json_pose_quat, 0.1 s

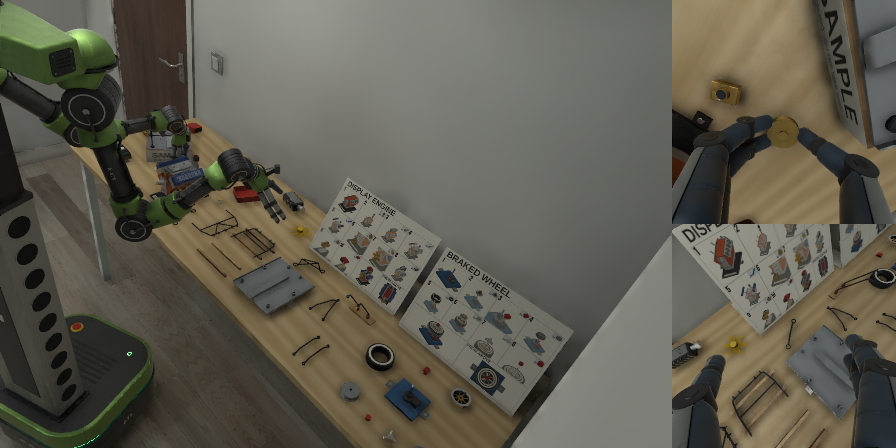R 401 -606 260, 30 -57 -77, -88 -47 0, 126, tips 0 -75 146, 12 74 147, -12 74 147. L 695 1 57, 0 0 -100, 98 20 0, 25, tips 0 22 144, 12 -20 146, -12 -20 146. Base. Camera -744 -1130 1153, 77 22 -60, 38 -91 16
{"right": {"position": [0.401, -0.606, 0.260], "rotation": [0.174, 0.806, -0.484, 0.294], "gripper": 0.126, "thumb": [0.000, -0.075, 0.146], "index": [0.012, 0.074, 0.147], "middle": [-0.012, 0.074, 0.147]}, "left": {"position": [0.695, 0.001, 0.057], "rotation": [0.001, -0.632, -0.775, 0.000], "gripper": 0.025, "thumb": [0.000, 0.022, 0.144], "index": [0.012, -0.020, 0.146], "middle": [-0.012, -0.020, 0.146]}, "base": [0.000, 0.000, 0.000]}

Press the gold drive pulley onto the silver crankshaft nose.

{"left": {"position": [0.694, 0.001, 0.061], "rotation": [0.002, -0.632, -0.775, 0.000], "gripper": 0.010, "thumb": [0.000, 0.009, 0.140], "index": [0.012, -0.009, 0.142], "middle": [-0.012, -0.009, 0.142]}, "base": [0.000, 0.000, 0.001]}
